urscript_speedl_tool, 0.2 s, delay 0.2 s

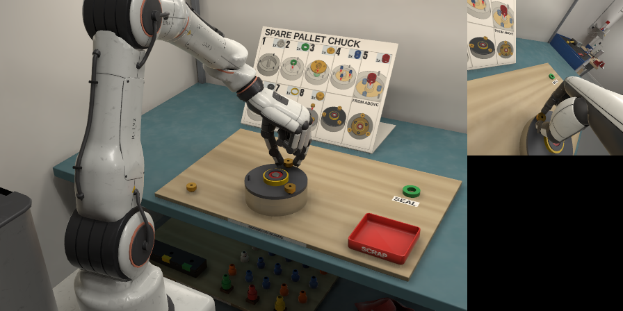R 93 685 1199, 0 100 -1, 98 0 -18, 9, tips 22 45 176, 22 86 178, 10 64 89, -15 61 79, -31 59 73. Base. Camera 776, -3 49 87, 100 6 0

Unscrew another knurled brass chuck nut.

speedl(in_tool([0.002, 0.001, 0.000, -0.02, 0.01, -0.66]), a=5)
rq_move(255)
set_thumb([0.000, 0.000, 0.000])
set_index([0.000, 0.000, 0.000])
set_middle([0.000, 0.000, 0.000])
set_ring([0.000, 0.000, 0.000])
set_little([0.000, 0.000, 0.000])
set_base([0.000, 0.000, 0.00])
